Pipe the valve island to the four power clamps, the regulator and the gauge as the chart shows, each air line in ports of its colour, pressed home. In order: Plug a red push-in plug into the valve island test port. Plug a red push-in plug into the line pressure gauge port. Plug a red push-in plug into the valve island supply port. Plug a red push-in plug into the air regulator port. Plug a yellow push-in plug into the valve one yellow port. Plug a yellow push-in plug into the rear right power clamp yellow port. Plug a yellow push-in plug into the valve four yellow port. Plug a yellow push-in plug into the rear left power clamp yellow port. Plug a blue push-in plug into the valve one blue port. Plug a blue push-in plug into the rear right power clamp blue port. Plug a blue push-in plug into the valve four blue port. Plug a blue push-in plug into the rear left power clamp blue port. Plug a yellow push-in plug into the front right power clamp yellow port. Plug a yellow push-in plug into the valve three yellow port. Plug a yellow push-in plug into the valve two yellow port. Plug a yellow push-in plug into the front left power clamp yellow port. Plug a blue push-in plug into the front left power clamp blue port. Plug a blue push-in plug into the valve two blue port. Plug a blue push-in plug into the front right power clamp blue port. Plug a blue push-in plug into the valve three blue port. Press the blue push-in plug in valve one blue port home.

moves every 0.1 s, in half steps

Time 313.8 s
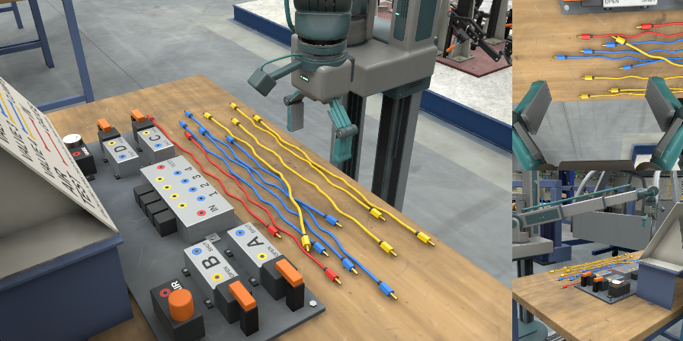C534 R521593406500600500446500584096e525543430

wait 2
R500502500e502502499
Re501498502
Re500500500
Re498498501
Re501496502
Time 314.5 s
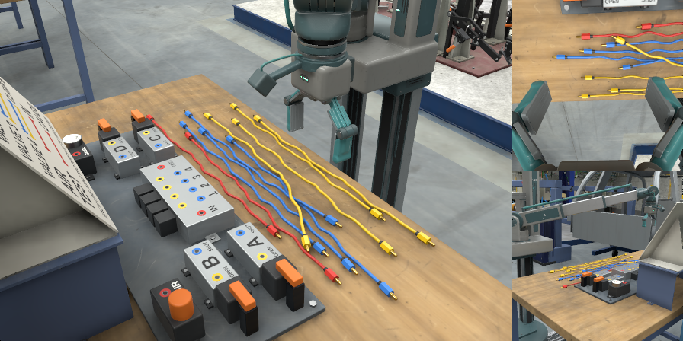C534 R521594406500600500446500584096e525543430

Re499494503
Re499494503
Re501494502
Re501494502
R500500500e501494502
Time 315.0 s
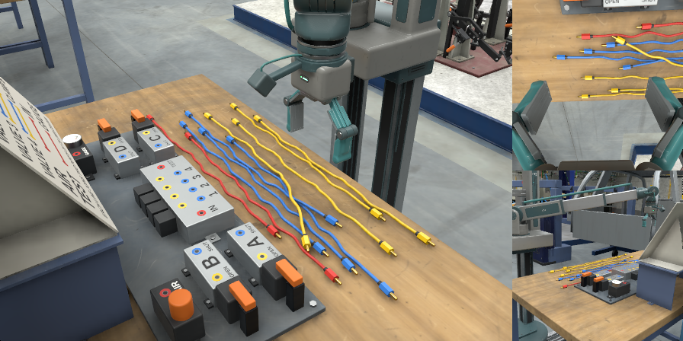C534 R521594406500600500446500584096e525542430

Re501494502
Re499494503
R500498500
hold
hold
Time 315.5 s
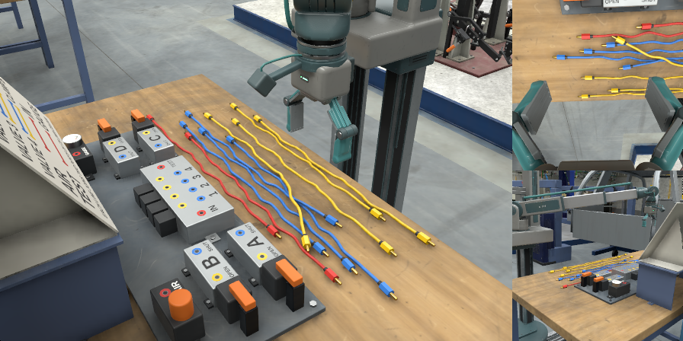C534 R521594406500600500446500584096e525541430

hold
R498512511502514496460
R495528525505530492460
R489546538507544488460
R487554546506554487460
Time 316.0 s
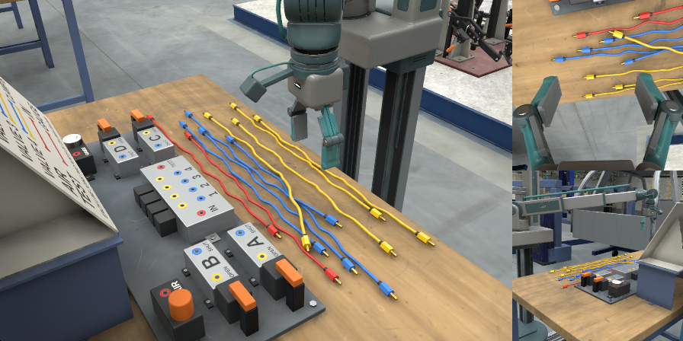C534 R520598410504600502461500592071e523544432

R485560550505560482460
R483564554504564481461
R482564557501564480500
R482564557501566480500
R479564556500566481500
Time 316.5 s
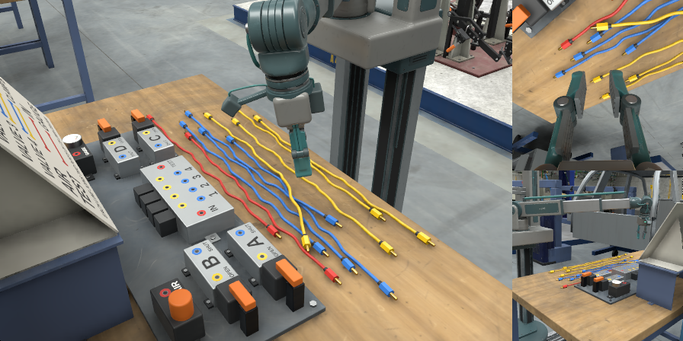C534 R516611421518598499505500600025e514556444

R477564553497566481500
R473564551495566482500
R472564549492566481500
R467562545492566481500
R463562543491566482500
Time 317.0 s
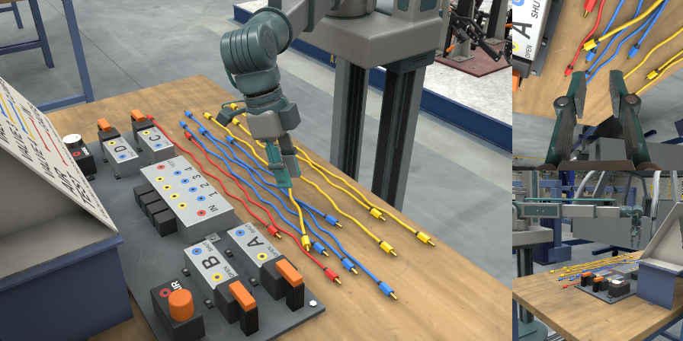C534 R511624431527595484549500587025e505570461

R459558539489566483500
R457558537489564486500
R454560535488558489500
R454560535489550490500
R464544526492534495500
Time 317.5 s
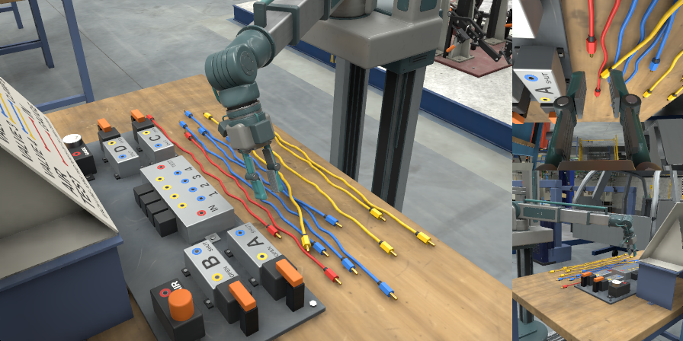C534 R502635438526591467578500562025e498582479

hold
hold
hold
hold
hold
R504510495487498492495
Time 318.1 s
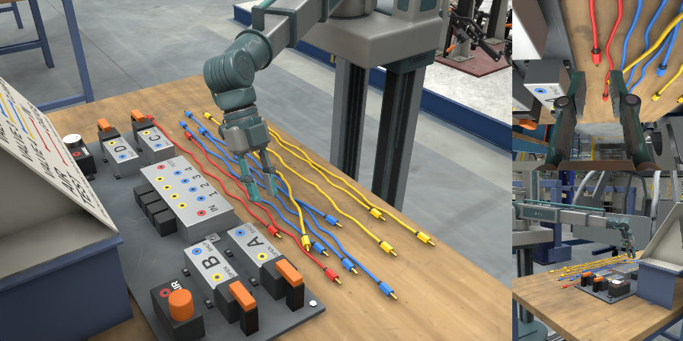C534 R500638439524590464583500556025e497585483

R507520488475498483500
R508530483462500475500
R510534479456500469500
R512538478450500468500
R512542478449500466500
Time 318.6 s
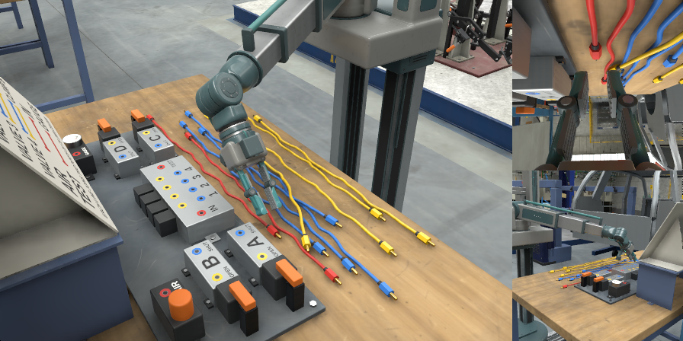C534 R502645436540571442582500557020e492598489

R508544483455500472500
R502544489466502477500
R496532491479504485500
R489520490488508493500
R486510490496510498500
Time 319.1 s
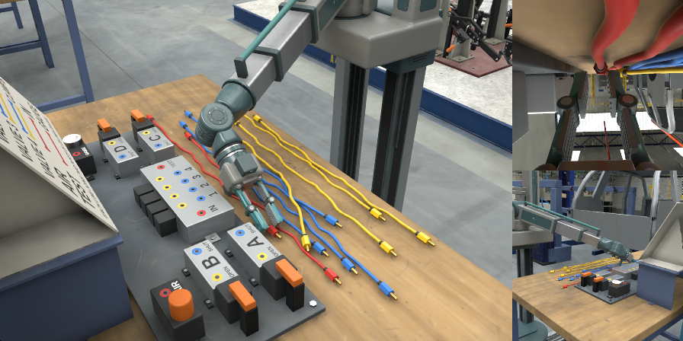C534 R502652433546553429584500554020e488615494

R486506490500510500500
R490510492500508500500
R494512494500504500480
hold
hold
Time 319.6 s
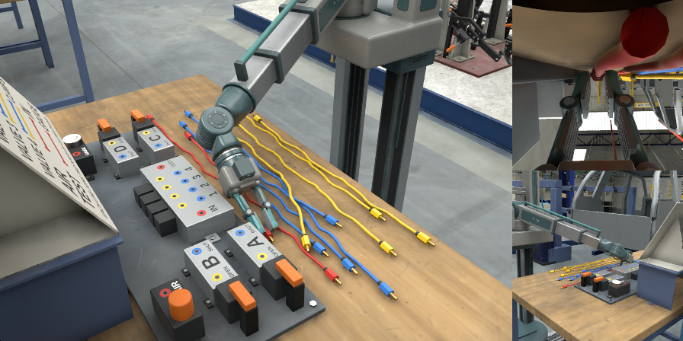C534 R501653432543552427586500551015e488617494

hold
hold
hold
hold
hold
R492474505507500503500
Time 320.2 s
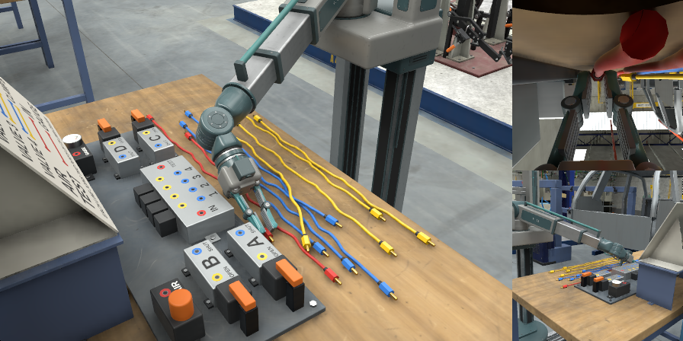C534 R501653432543552427586500551013e488617494

R484446513513500508500
R472414523524498515500
R462400534533492521500
R459406543538482525500
R457424552542472528500
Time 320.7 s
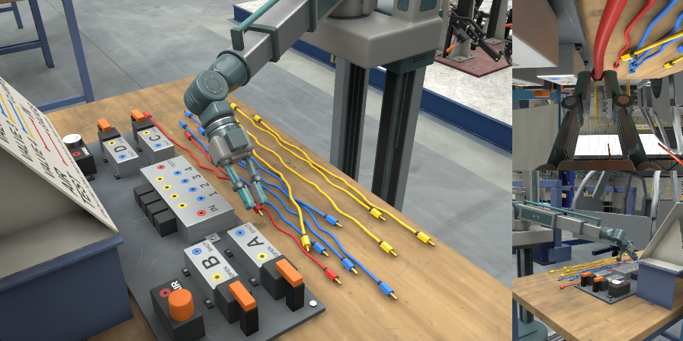C534 R496640436540565436585501553013e485596493

R462446556541464530500
R466460558541460533500
R469470558537456535500
R472476559535454535500
R472478559531454537500
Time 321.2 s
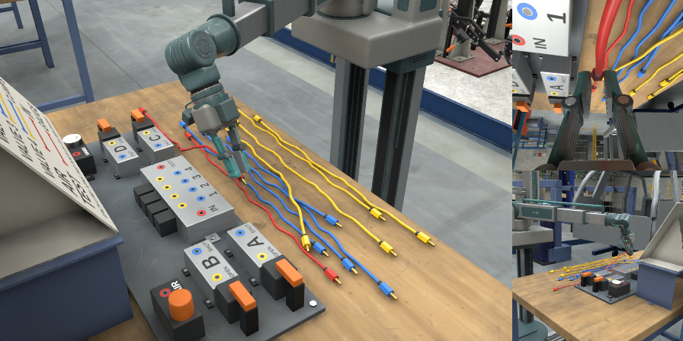C534 R488629448533589469566501575013e482578487

R473478558530454538500
R474480560527454542500
R475480561526452543500
R474480562521452543500
R474482562519454545500
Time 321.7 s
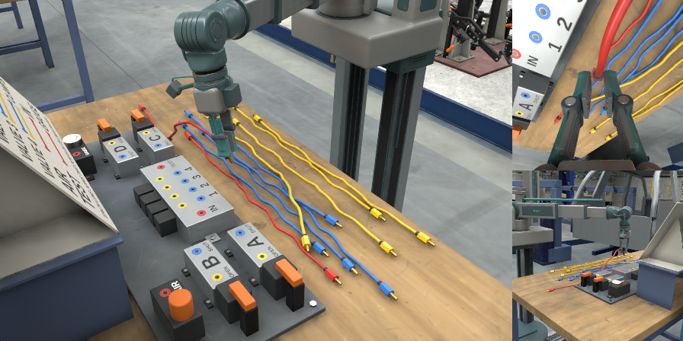C534 R482625461512599494538501592013e488570486

R474482562515454545500
R472482563512454547500
R464486559508454549500
R453496552507456551500
R428510535506456549500
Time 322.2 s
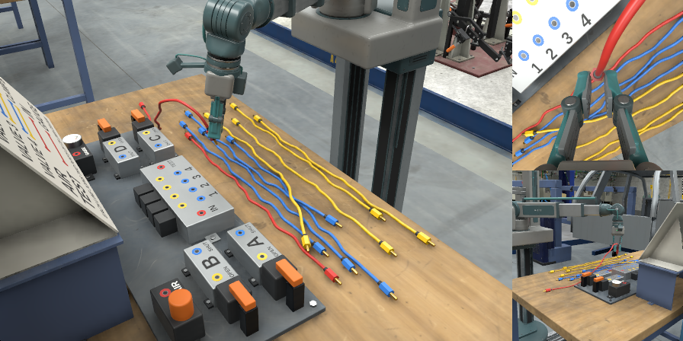C534 R476622473479598501507501600013e499568495

R405526519504458547500
R388538501502462544500
R383546488502468539500
R398550483499476532500
R421552485499484524500
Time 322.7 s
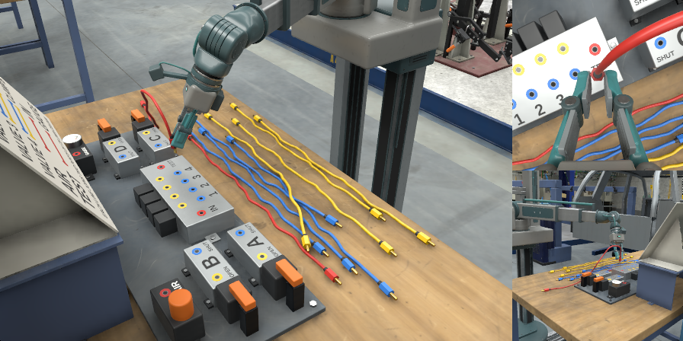C534 R457628474454589495483497599013e494579499

R453538490
hold
hold
hold
hold
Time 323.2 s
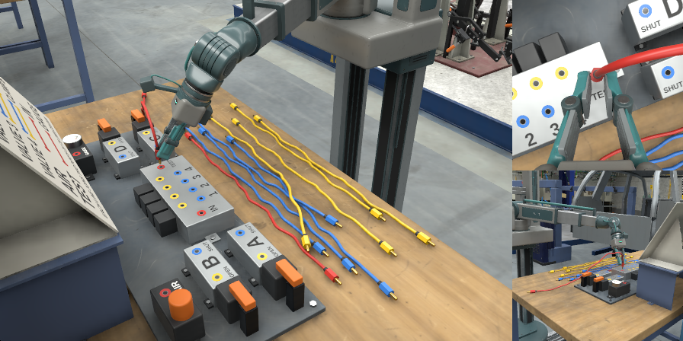C534 R449634473447585492478496598013e491584499

hold
hold
R501506502
R501512502
R501518502
R500520500
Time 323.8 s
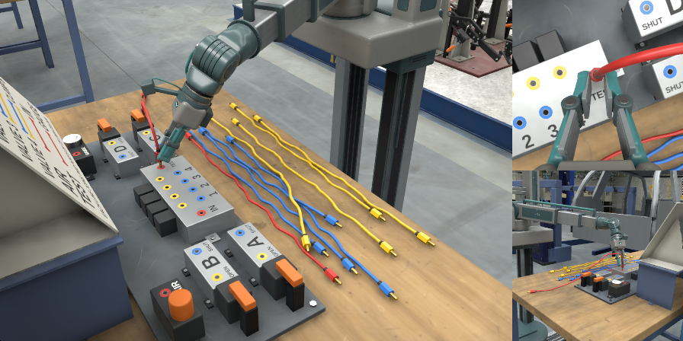C534 R449636473447585492478496598013e492586499

R502522499
R502522499
R500526500
R500528500499500498500
R500524500
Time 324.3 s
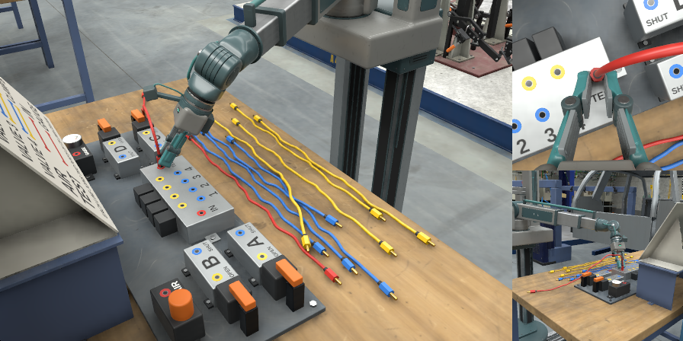C534 R449639473446584491478497598013e492589499

hold
R500508500
R500500500
R500498500
hold
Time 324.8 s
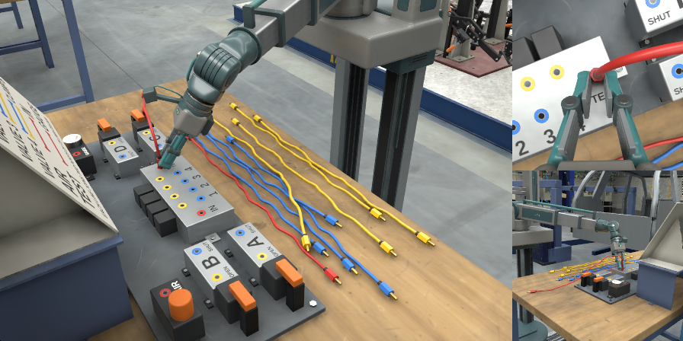C534 R449640473447584491478497598013e492589499

hold
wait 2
R500498500500500500510
R500498500500500500506
hold
hold
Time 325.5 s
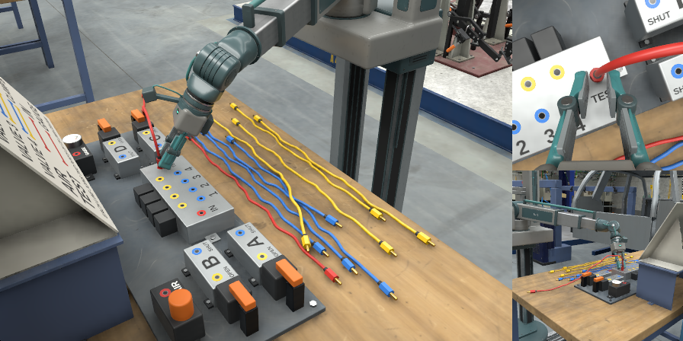C534 R449639473447585491478497598019e492589499

R508488502
R522466505
R543442508501500497500
R565424512501500494500
R587422520501500487505
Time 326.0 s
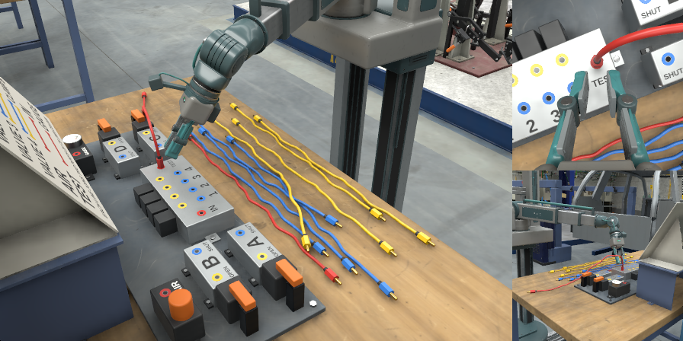C534 R455632474448585491478497598020e496582500

R608426534502498477500
R600440559503488467500
R566458591507474462500
R517476618510460460500
R476492632512450464500
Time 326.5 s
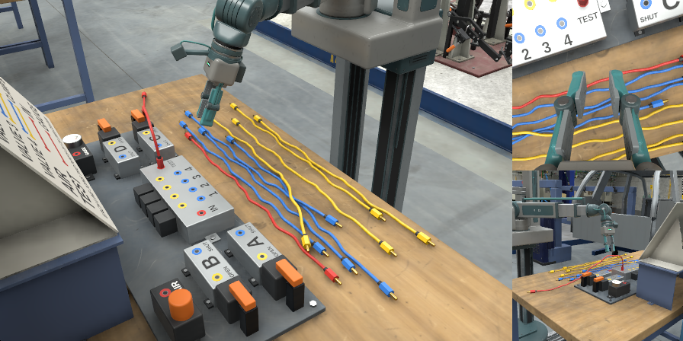C534 R471620487468594490467499595025e501568514

R448500636514444467500
R435506638515442471500
R429508637517442475500
R426510636520442475500
R425510635524442478500
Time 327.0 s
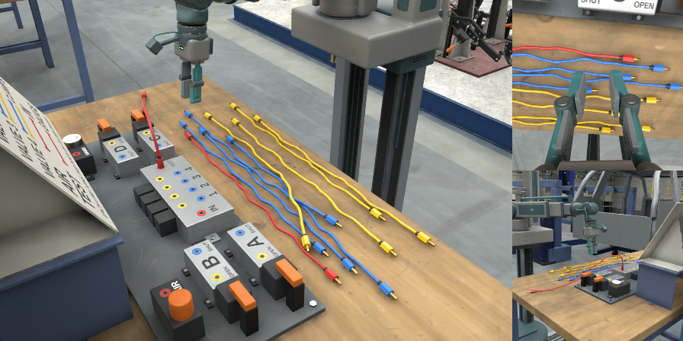C534 R458621515492599492433500574025e480566537

R424512633525442479500
R425516630526442481500
R424520628528442484500
R423524627529442486500
R420528623531442489500
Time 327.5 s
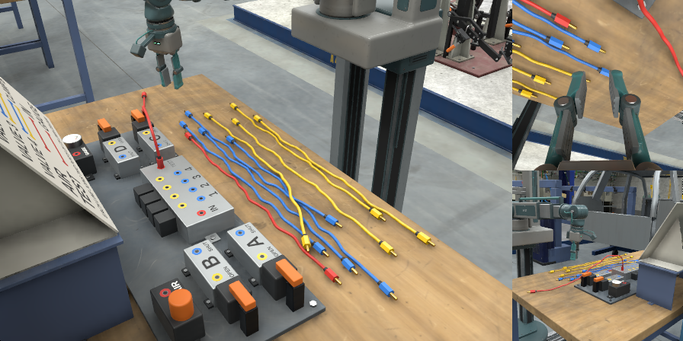C534 R443624541505599509409500542025e461569550

R421532621532442491500
R419538617532442494500
R418544616534442497500
R416546612533442500500
R420546607532446501500
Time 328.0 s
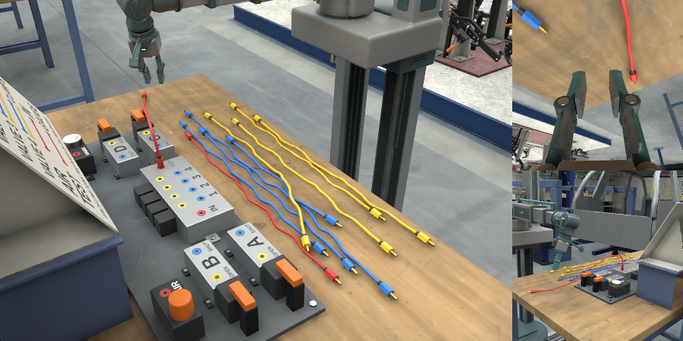C534 R427632565501595531400500502024e448578559

R423544602528454503500
R438536581519466504500
R461522550512480504500
hold
hold
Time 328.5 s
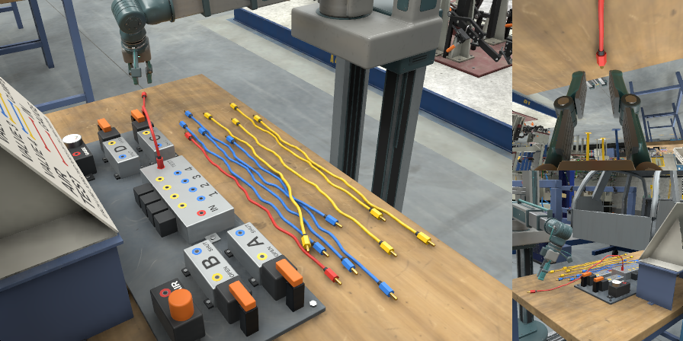C534 R416638579492590542402501481025e443585566

hold
hold
R497510507515500505497
R494520513530498506500
R493532519544498509500
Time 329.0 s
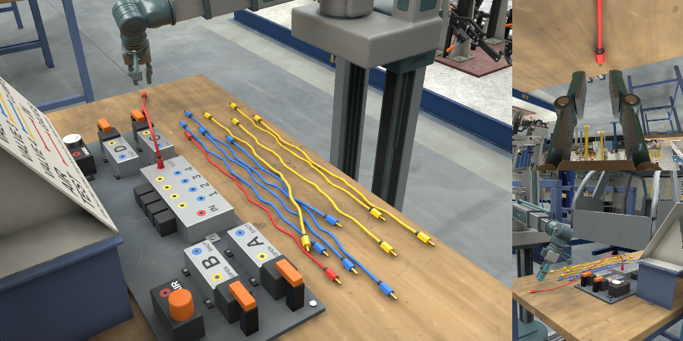C534 R415640581490587548402500480024e443588564

R491538523553498511500
R490542525559498514500
R490546528562498515500
R491548520553498511500
R494546513539500508500
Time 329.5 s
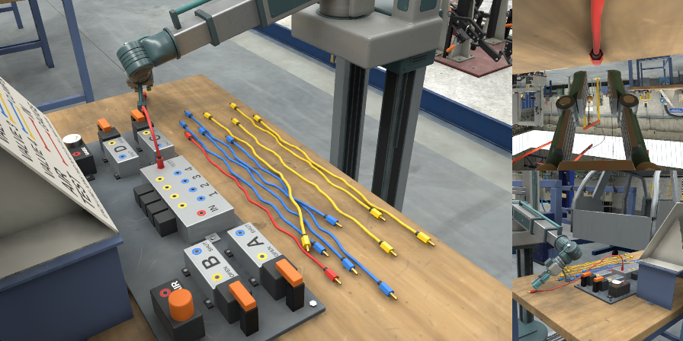C534 R413648585483564575402500478022e444608554

R499536506522500505500
R499522503511500502478
R500510500
R500504500500500500500
hold
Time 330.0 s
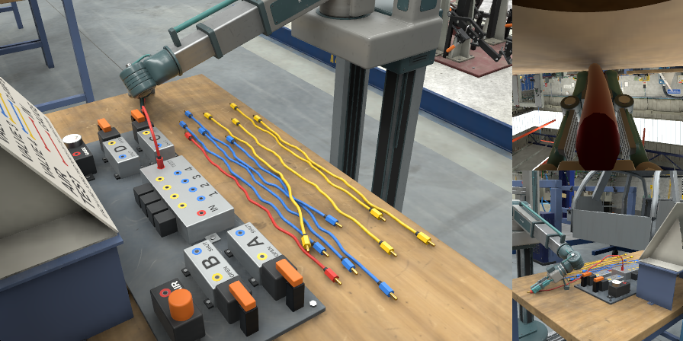C534 R413653586481552583402500478014e444616551

hold
hold
hold
hold
R500476500492500498500
R499450503481500496500
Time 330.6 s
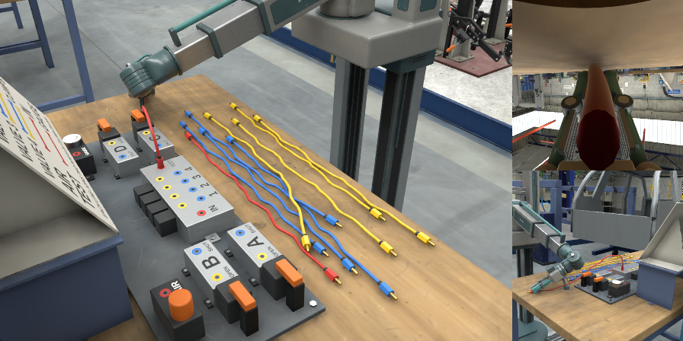C534 R413653586481553583402500478013e444615551

R501418504467500493500
R500398507453500490500
R499386503445500488500
R499382498439502487500
R501384480437506488500
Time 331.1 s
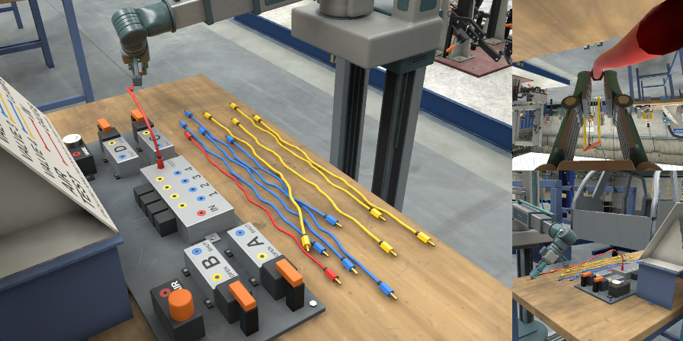C534 R413633587486577562402500479013e443587562

R503390460437510488500
R503400431439516490500
R505410406440522492500
R510424379442528495500
R513434358443532497500
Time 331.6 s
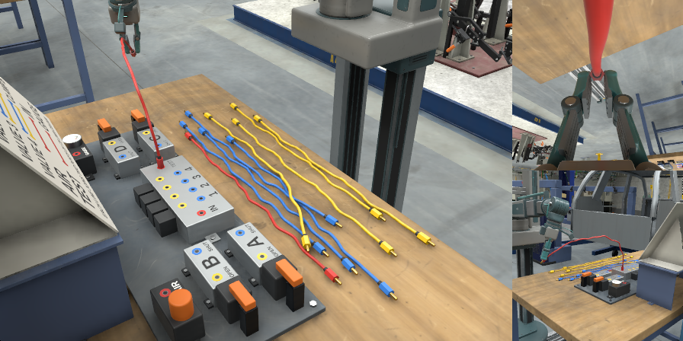C534 R414613573497597525400499491013e439560569

R514442345446534497500
R515446340447536499500
R517448339447538503500
R516452337447538506500
R513458336449540509500
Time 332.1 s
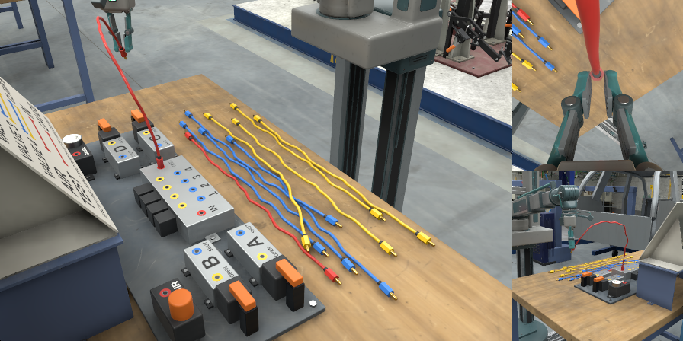C534 R417601541497599489401499516013e440549559

R506468334450542511500
R493490335454546513500
R477514341459550515500
R458544355468552514500
R442570371479552511500
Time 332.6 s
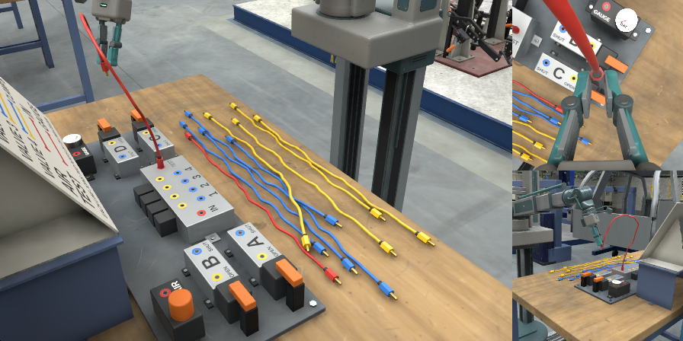C534 R415600509480591463411499546013e446552544

R434590388485550510500
R434604402489546509500
R443618423491534508500
R456624443494522506500
R468616461494512506500
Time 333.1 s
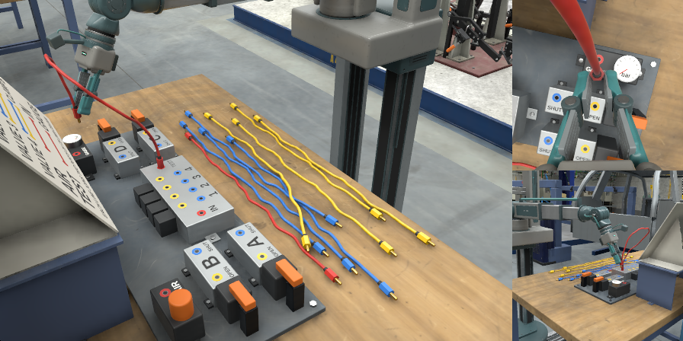C534 R404617491466587463427500568013e442571527

R476596475496506505500
R486562485
hold
hold
hold
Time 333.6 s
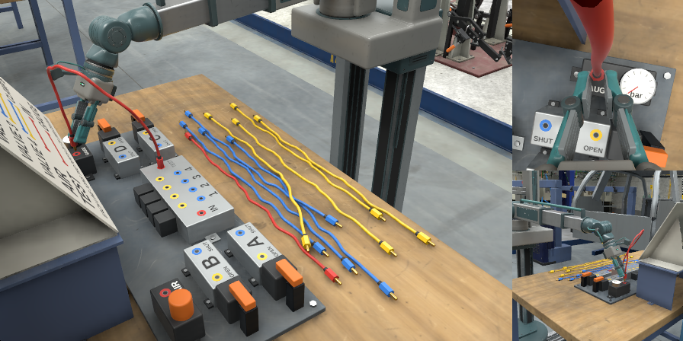C534 R400632487462585463429500571013e441583524

hold
hold
hold
hold
R497506499
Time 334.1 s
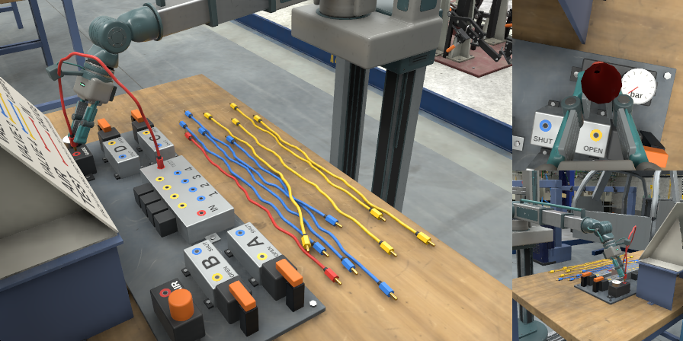C534 R400632487462585463429500571013e440583524

R497512499499500498500
R497518499
R500520500
R500522500
R500524500
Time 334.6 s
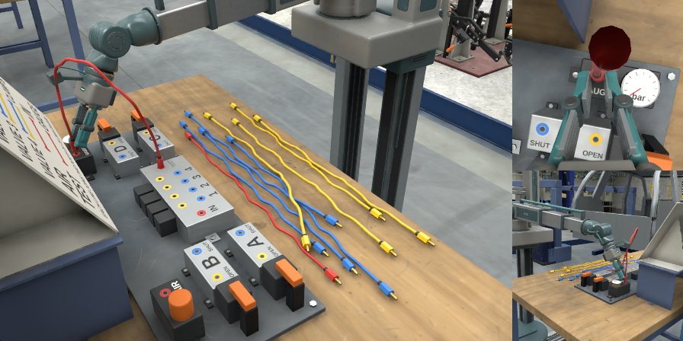C534 R399635487463585462429500571013e440585524

R500526500
R498530501
R498524501
hold
R499508498
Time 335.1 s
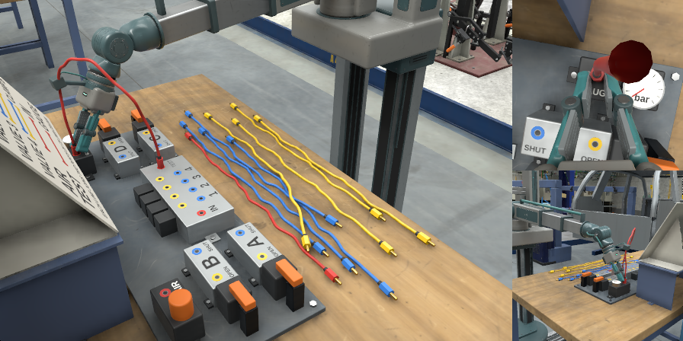C534 R399638487462584461429501571013e440588524

R499498498
hold
hold
hold
R500498500
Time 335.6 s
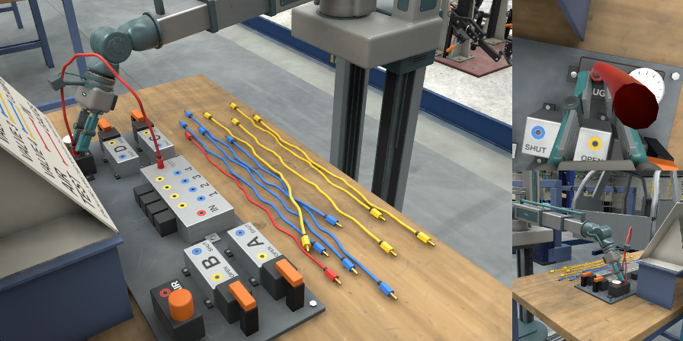C534 R399638487463585462429501571013e440588524

hold
hold
hold
hold
hold
R500498500500500500510
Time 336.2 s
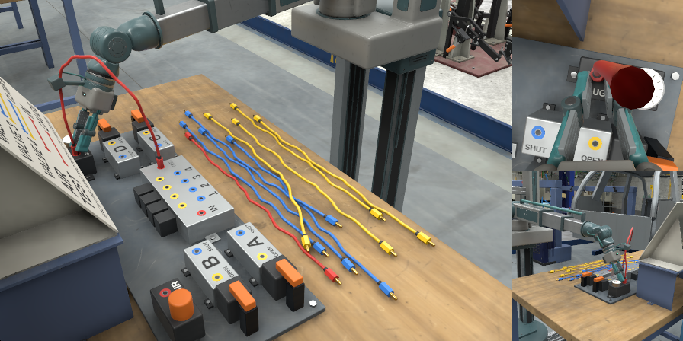C534 R399638487463585463429500571013e440587524

R500498500500500500506
hold
hold
R503490505
R514468515
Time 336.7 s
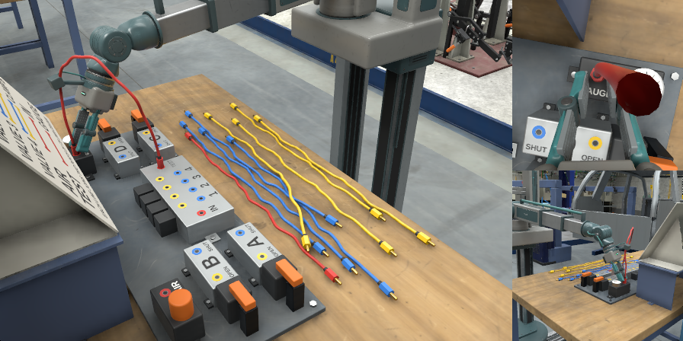C534 R399637487463585463429500571020e440587524

R530444531
R549430549502500499500
R569432570503500498505
R588446588506500494500
R605462603509500492500
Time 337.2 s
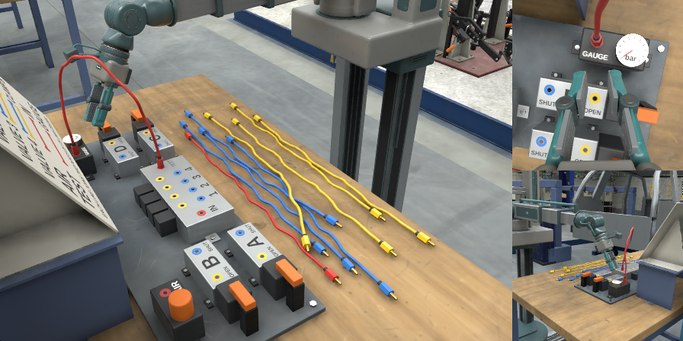C534 R410625498464586464429500571025e450576533

R614472612510500489500
R617476614512500490500
R617476614511498488500
R611480604515492486500
R592488583516482485500
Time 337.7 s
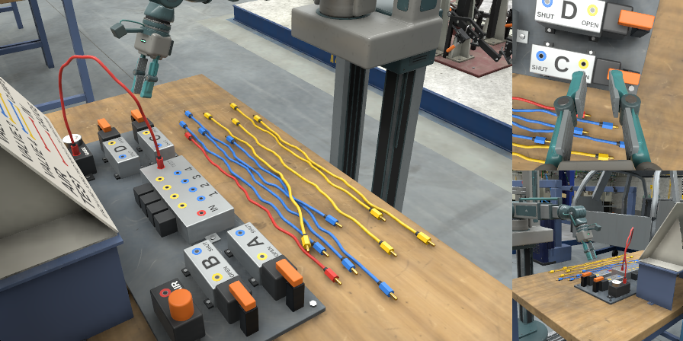C534 R433620520471591470429500570025e469569552

R575496563518476484500
R560504544521468484500
R547512524524460482500
R533518507528450481500
R522524493531446482500
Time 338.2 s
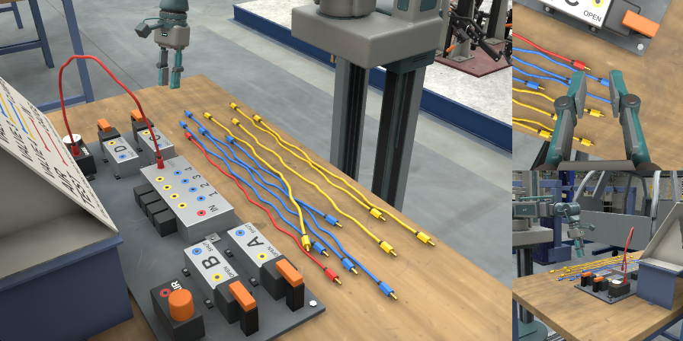C534 R445621529487597480414500552025e473567556

R517526486533444485500
R516526485533444488500
R517526482534442490500
R516526480533442493500
R516526480536442496500
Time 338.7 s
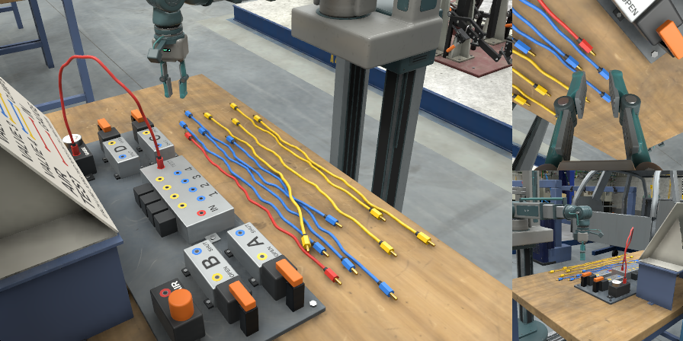C534 R449626526500600501401500514024e468570542

R519526481535444499500
R519528481534444501500
R520528480534444504500
R520528480533444507500
R521528481533444510500
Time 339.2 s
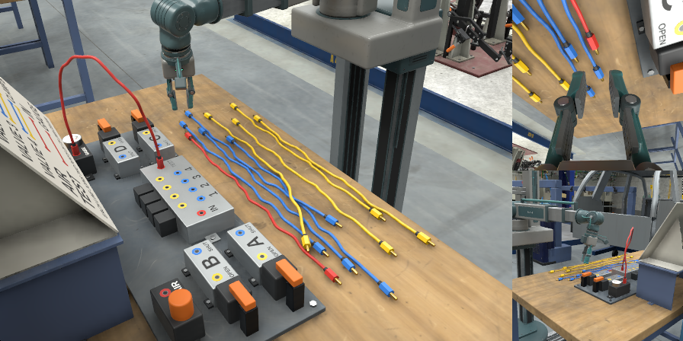C534 R453631522493597524403500474025e473576527

R523530480532446513500
R526536478528450513500
R526536478521460510500
R519526485512476507500
hold
